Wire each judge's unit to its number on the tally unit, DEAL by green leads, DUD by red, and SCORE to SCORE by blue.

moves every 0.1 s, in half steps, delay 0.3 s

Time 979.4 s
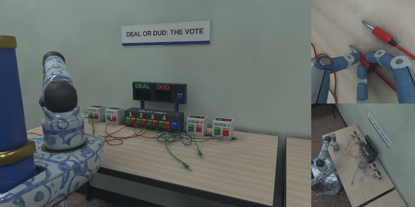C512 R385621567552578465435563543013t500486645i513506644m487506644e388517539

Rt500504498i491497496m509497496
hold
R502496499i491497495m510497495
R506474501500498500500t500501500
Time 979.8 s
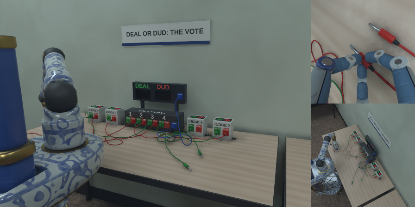C512 R385617567552578465435563543009t500490643i512505645m487505645e388515538

R516450501500492500500i490497495
R548452506500482500500
R586466511499472498500i491498496
R605482515498464497500
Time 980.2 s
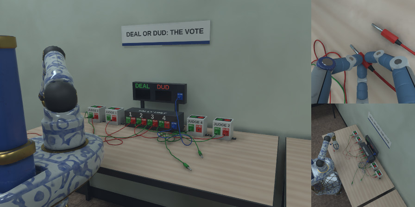C512 R386613567553578466435563542008t500490643i512505644m487505645e389513538

R612490515499458498500m510498495
R611496513499456498500i490498495
R611498513499454498500
R610498514499452496500
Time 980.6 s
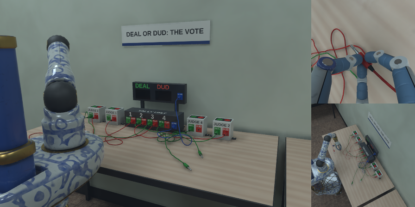C512 R408607571560577481426563523008t500490643i512505644m488505644e398499533

R610498514501452497500
R608500513501450497500
R608500513501450497500i490499495
R607498514501450497500m510499495
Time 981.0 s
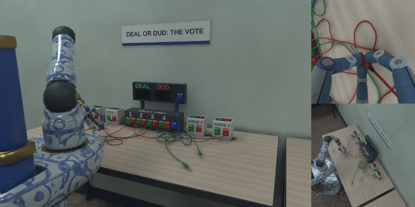C512 R432606574565576503424565496008t500490643i512505644m488505644e406491529

R610498514503450498500
R608500513503450498500m511499495
R609502510501450497500e578492493
R610504512499452498500e628496482
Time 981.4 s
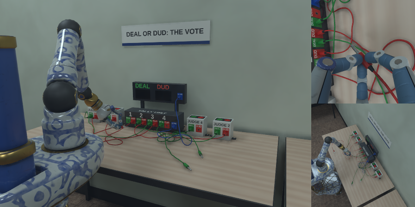C512 R455606578560575527431566470008t500490643i512505644m487505644e414486526

R614502514500452500500e663502465
R617502514503454501500i489498495e677512443
R616504517504456499500e677526429
R611514528504460499500e663548427
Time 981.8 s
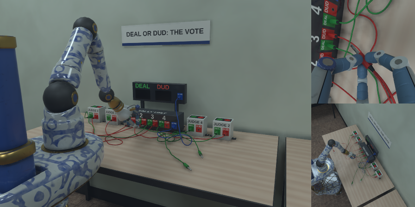C512 R479607582548575546447566447008t500491643i512505644m488505644e438485522

R598526537504466499500e638566439
R570534542504480499500e592568471
R543536541503492501500i489499495e548558503
R519526528e521536510
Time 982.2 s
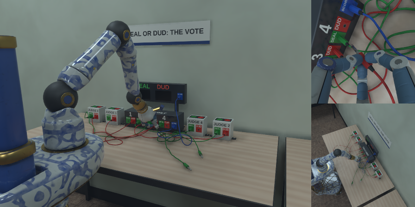C512 R501610588533574558464567435008t500491643i512505644m488505644e470494509

R505510511503498501500t500500501e509514503
Rt500503499i491496496m510496496
hold
Ri490496496
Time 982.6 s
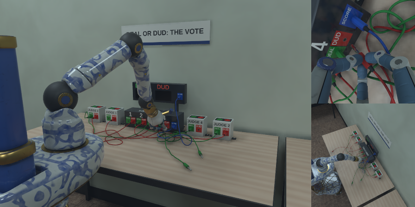C512 R506616593530574560467568434008t500491643i512506644m488505644e476502510

R501498502502500499500t500503499
R503496508505498489500m511496495
R506494513505496479500i489496495
R505496514501498480500
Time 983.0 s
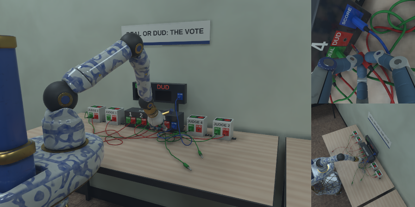C512 R506615594531573561467568435007t500491643i512505645m488505645e477502510

R505498514496500483500
R506498515495500489500
R507500514t500504498
R506500513
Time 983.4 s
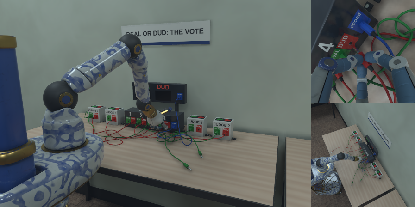C512 R508615596539568562478572435007t500492644i512505645m488504645e473503515

R504500509
hold
hold
R501500502506500498500t500503499
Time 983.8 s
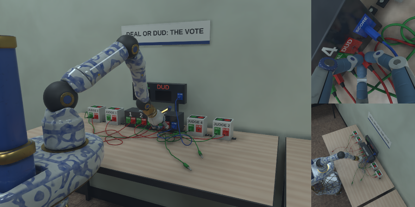C512 R509615599540568561479572434007t500492643i512505645m488505645e472504517

R500500500512500499500t500499500i492498497m508498497
R500502500516500499500t500493502i499502500m501502500
R500506500519500496500t500489503i504504501m497504501
R499508498525498495500i504505501m496505501
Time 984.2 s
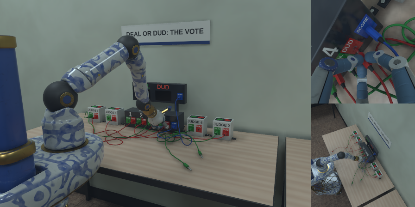C512 R509615599541565564480575437007t500492644i512505645m488505645e474505516

R501510497530498494500i504504501m496505501
R501514497534498493500m496505501
R498516497534498493500t500503500i498499500m501502501
R498518497534496493500t500502499i497498499m502501500
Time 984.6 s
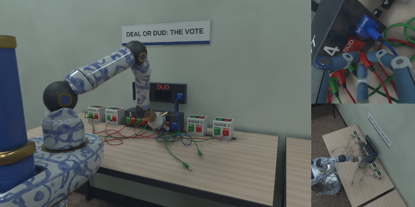C512 R509615599542552574483585450019t500482646i516509647m486507646e483513510

R497516499533496495500t500506498i492496497m506498498e542584466
R499512498520498498500t500502500i497499500m500502501e530562472
Rt500503499i496499498m502501499
R497504499502500499500t500507497i492496496m507498497
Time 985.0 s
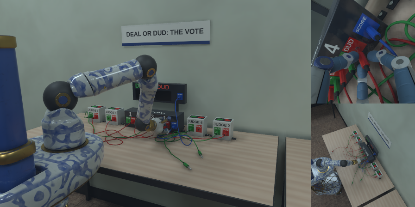C512 R509617599543531585487595472014t500484646i514507646m489505645e492528505

R500504500t500511495i487493493m512495494
hold
Ri488494494
hold
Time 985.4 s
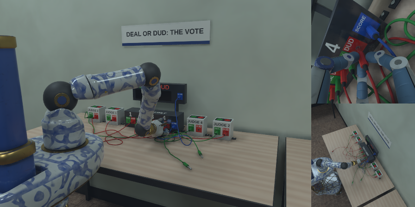C512 R509618599543527586487596476010t500485646i512506645m490504644e493531503

R501502502
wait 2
R501500502495500493500t500515493i482490489m516493490
R501496504493500486500t500518491i479489486m519491487
R502496506491500484500t500518490i479488485m520491486
R503498508493500486500i479487485m520490486
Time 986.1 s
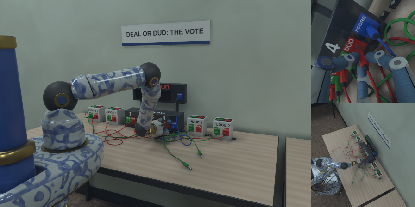C512 R509618599543527586488596476010t500485646i512506646m490504644e493531503

R505500507502502503500
R505502507510500522500
R505502507514500531500e527526455
R505502507515500529500e534544440
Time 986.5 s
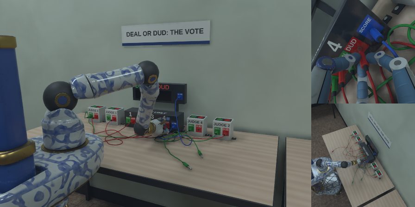C512 R509617600546527585497596471008t500487645i511507645m491504644e492530505

R505500507505500507500e519530465
R503500508490500482500e499508506
R501500509484500470500e486488529
R503500508485500471500
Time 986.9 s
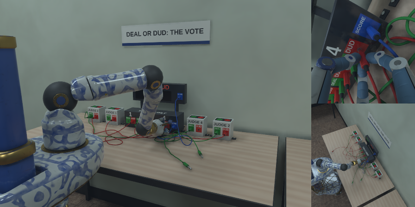C512 R510617600541527587479596480008t500487645i511507645m491504644e497536496

R503502508497500495500
R505502507509500516500
R505502507509500516500
hold
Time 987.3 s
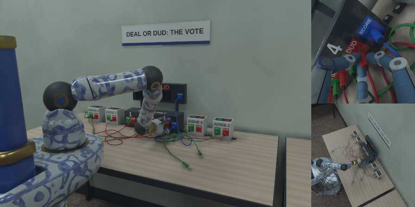C512 R510617601545527585496596471008t500487645i511507645m491504644e495534500

hold
R504500509507500514500t500520489i475485482m523488484
R506500513511500524500t500523486i471483477m527485479
R507500514503500505500t500524485i471482476m527485478
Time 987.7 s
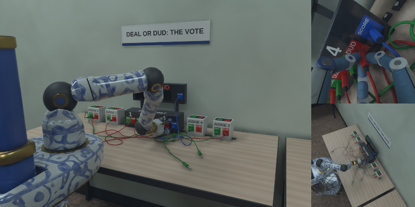C512 R510617601543527586488596476008t500487645i511507645m491504644e496535498

R507500517492500481500
R508500522484500470500
R510500522485502471500
R510500522497502495500
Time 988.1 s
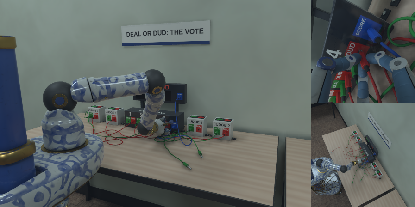C512 R510617602541527587483596478007t500488645i511508645m491505644e496536497

R510500518509500516500e502508499
R510500518509500516500e504510495
R508500519e499506503
hold
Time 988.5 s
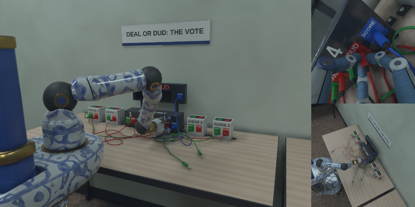C512 R511617604544528585492596473007t500489645i511508645m491505644e495535501

R507500517
hold
hold
R501500509t500520488i473483479m525485481
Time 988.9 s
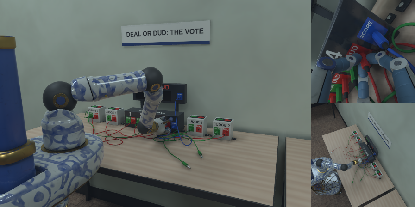C512 R512617604543528586488596475007t500489645i511508645m492505644e495536500

R497498502t500509494i485489490m513492491
R497498502t500497500i500498499m497501500
R498498501t500492502i506502502m492504503
R495498493t500492502i506502501m490505503
R488500482t500493502i506502501m490505503
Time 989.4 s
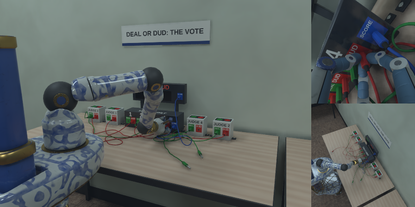C512 R511617604543527586488596475009t500487645i512508645m491506644e495535500

R482502466i506503500m489504502
R477496453t500499500m489504502
R467472435493500505500
R463444426486500507500i501501501
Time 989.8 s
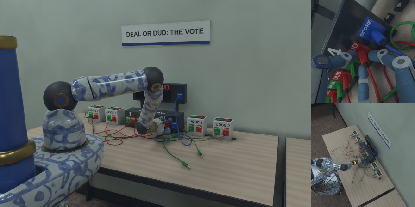C512 R510616601543527586488596476022t500479647i517509646m486509646e496535499

R465428427476500511500i499500501m502500500e473368460
R469428437470500516500i498499500m504498499e450352466
R468438439468500517500m505498499e435360469
R470450443471500515500i498499499
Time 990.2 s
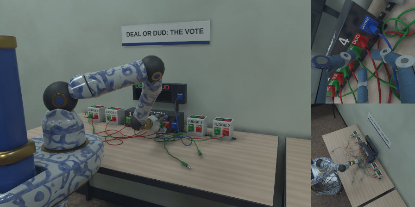C512 R502606585542538583483593466032t500479647i521512647m477513648e495516489

R482470464482500510500
Ri499500500
hold
hold
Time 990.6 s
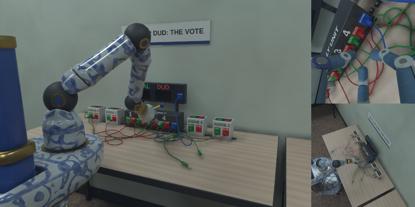C512 R497596574537556574475583450027t500479647i519510646m481511647e483493483

hold
B500494500
B500483500
B500472500
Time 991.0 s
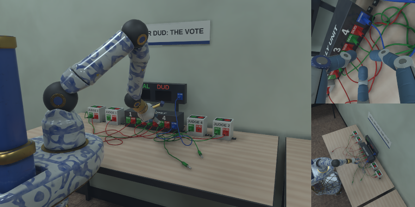C512 R497596574537557574474582449026t500479647i518511647m482511647e482493483

B500463500
B500456501
B500451501
B499450500
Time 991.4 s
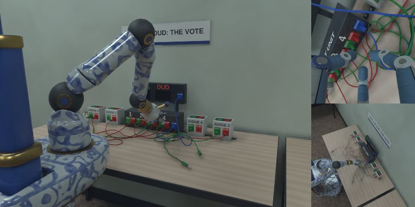C512 R506596569537557574474582449026t500479647i518511647m482511647e492493478

B499453500
B500459501
B500466501
B500476500
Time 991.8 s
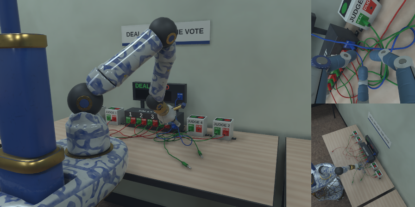C512 R525596559536557574474582449026t500479647i518511647m482511647e511493469

B500487500
hold
hold
hold
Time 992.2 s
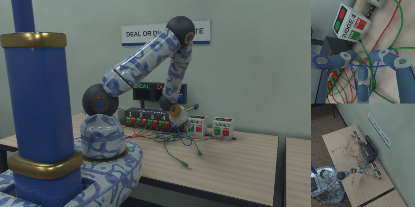C512 R535596555536557574474582449026t500479647i518511647m482511647e521493464

hold
R506504498498520501500
R511506495495542503500
R514510495492564506500
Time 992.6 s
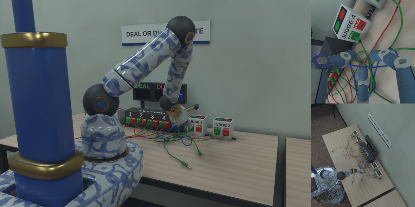C512 R535596555536557574474582449026t500479647i518511647m482511647e521493464

R517512493493582507500
R519512492491592508500
R519510492492594510500
R515510494496596512500e485544571
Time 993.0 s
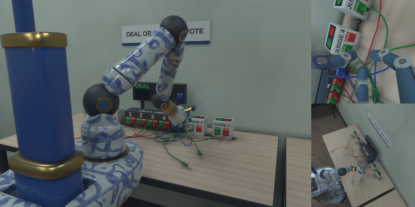C512 R538598554557561555455579459026t500479647i518511647m482511647e515491474

R515512494497596514500e500558560
R517514493499596516500e507568556
R517512493502596513500e509572549
R519512492505596511500e511578544
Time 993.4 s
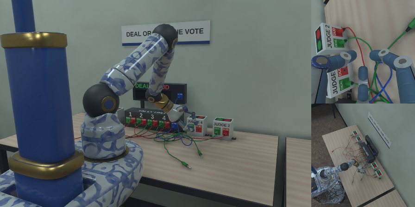C512 R543601550572569499431572503026t500479647i518511647m482511647e509500495

R520514491507592510500e512580535
R524516489508592509500
R523516487510592508500
R521518485512590504500
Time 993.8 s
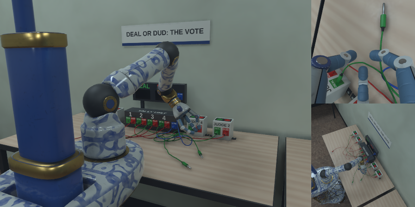C512 R546605547548576457444565551026t500479647i518511647m482511647e512516504

R519522482511582502500
R515530475508558502500
R508536473506530501500
R502524482502512499500
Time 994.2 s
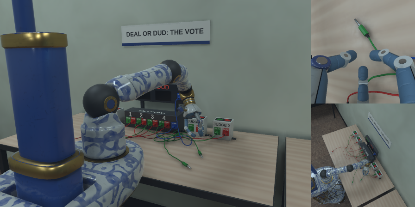C512 R549609544509581443486558580026t500479647i518511647m482511647e514533507

hold
hold
hold
R496514476503494501500
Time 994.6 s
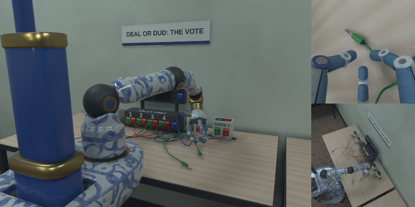C512 R550614540501583444499556583026t500479647i518511647m482511647e517536505

R492528452503488501500
R489530445500488500500
R488530455500492500500
R493526468501496502500
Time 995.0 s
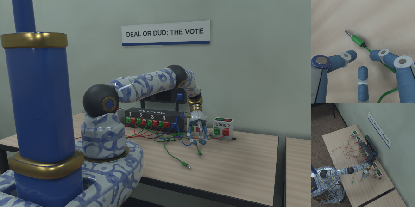C512 R549617535504583445495556583026t500479647i518511647m482511647e521531500

R499518481
R501512494
R502510499500500500500t500503500i499500501m502500501
R501510497t500503499i498500500m502500500
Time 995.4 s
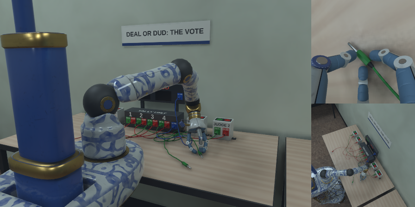C512 R548622528506583445491555583025t500479647i517509646m482509646e523528496

R501510497t500506498i494499498m506499498
Rt500509496i490497496m510497496
R502508499t500505498i494500498m506500498
Rt500503499i497501500m503501500
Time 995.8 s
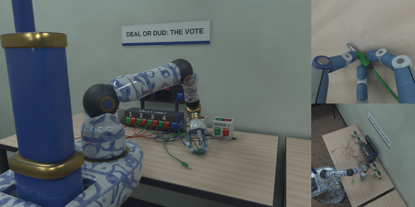C512 R548623528506583445491555583017t500482646i515505644m485506645e524528496

Rm502501500
hold
R500504500
R500496500
R500484500
R502468499i497499499m503499499
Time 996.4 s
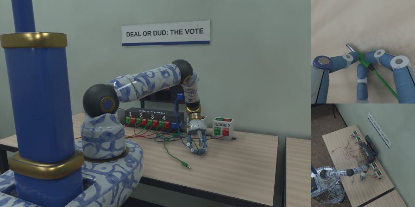C512 R548624528506583445491555583014t500483645i513505644m487505644e523528496

R500458500t500503499i494498498m505499498e500476490
R500470500t500503499i493498497m507498497e503486491
Rt500504499i492497497m508497497
R500498500t500504498i491497496m509497496
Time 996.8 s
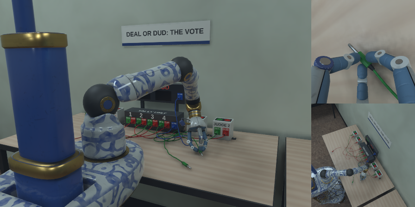C512 R548618528506583445491555583012t500486644i513506645m487506645e523524494

Rm510497496
Ri490497495
hold
R495494486i489497495m511497495
